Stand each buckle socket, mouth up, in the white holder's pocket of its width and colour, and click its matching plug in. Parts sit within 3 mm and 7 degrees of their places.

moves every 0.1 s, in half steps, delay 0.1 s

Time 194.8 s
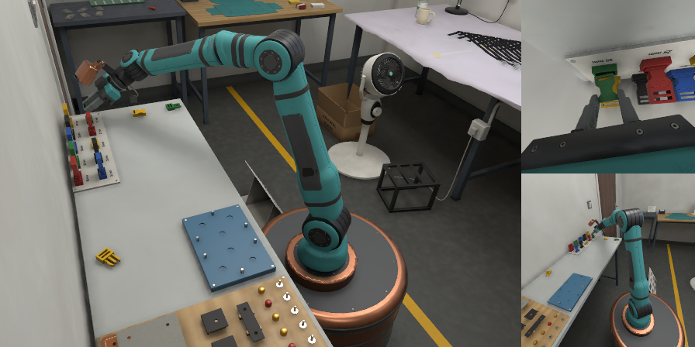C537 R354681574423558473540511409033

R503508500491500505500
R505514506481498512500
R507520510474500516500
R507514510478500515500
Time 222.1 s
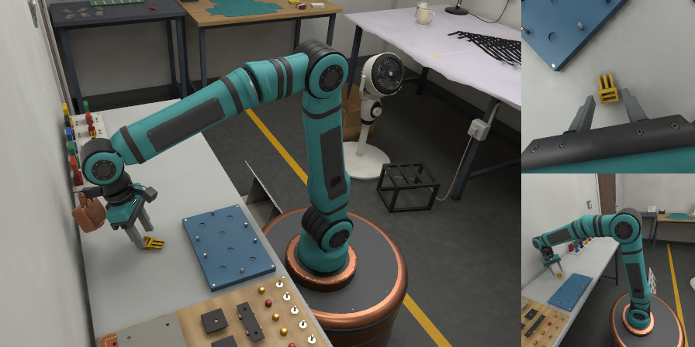C537 R436690429529596497488500401048

R500528500
R501518501
hold
R503500500500498500460
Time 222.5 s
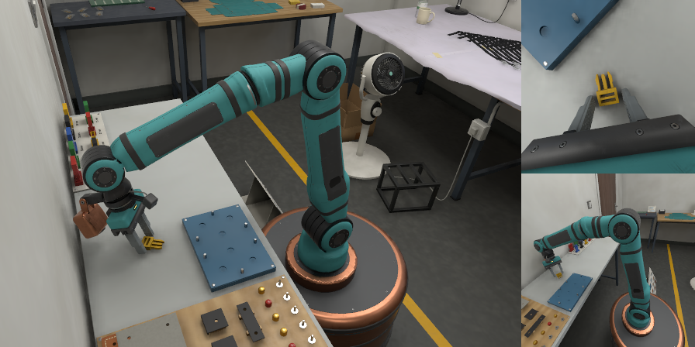C537 R435694429529596497488500401048

R503498500500498500460
R503498500500500500460
R503498500500500500490
R501492507501500504490
R498482524501496510490
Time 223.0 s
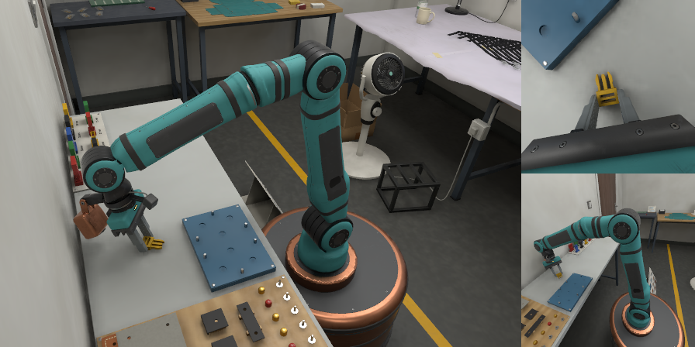C537 R436694429529596497489500401034

R494470552502494520500
R487460586502490531500
R478456617504486543500
R466456639504482551500
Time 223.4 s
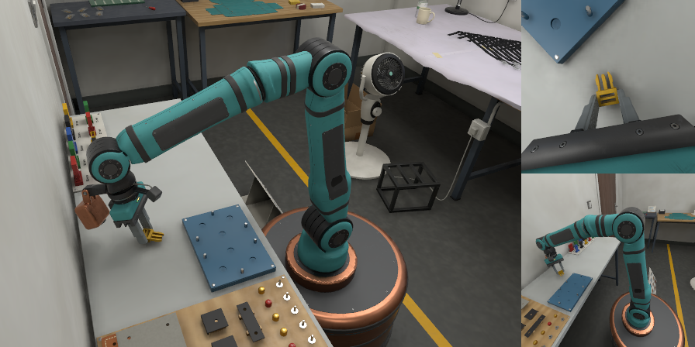C537 R435692433524597498491500400034

R456456651502482558500
R447458657501480562500
R441460657499480564500
R434462655499480564500
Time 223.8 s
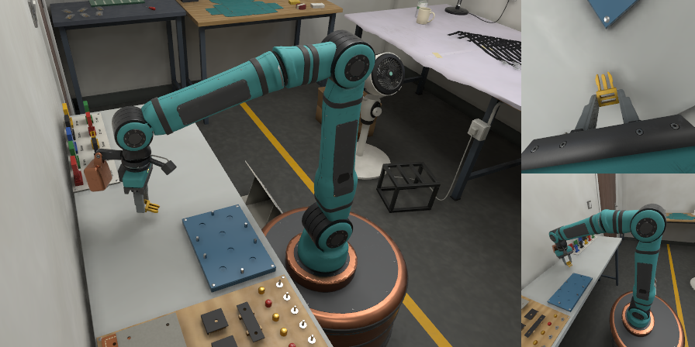C537 R428685457493600499501499400034

R429464652499480564500
R423464652497480564500
R418464649495482565500
R413466647491482563500
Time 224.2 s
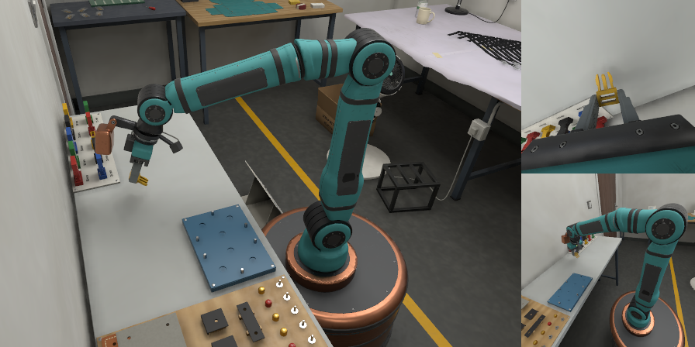C537 R417680481461592494513499401034

R414470639491482561500
R414472630490484556500
R417476619491486552500
R417478611490488548500
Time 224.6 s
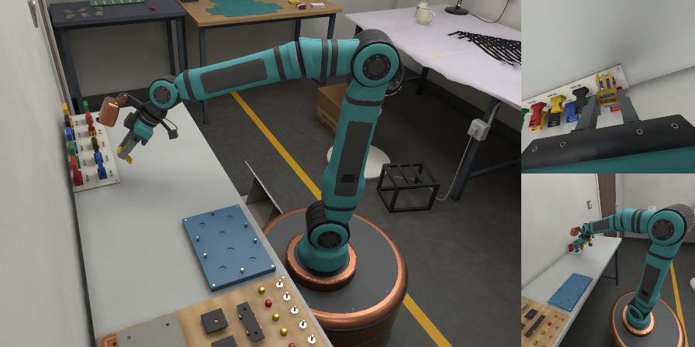C537 R403675502436575483524499403034

R416478606489488546500
R412480602489488546500
R411480601489486546500
R412482594487488545500
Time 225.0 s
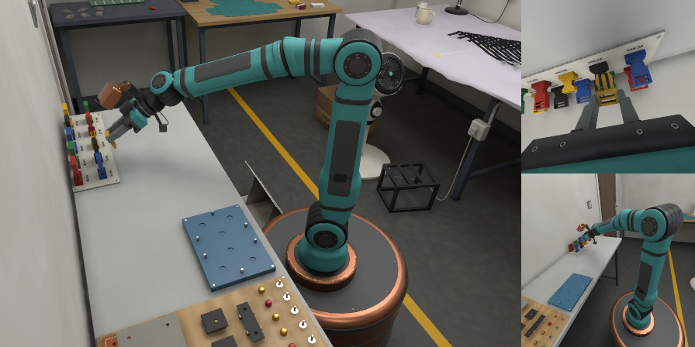C537 R389672518421556473531499405034

R417484584487488539500
R430488566489492532500
R448494547492494524500
R469496526495496515500
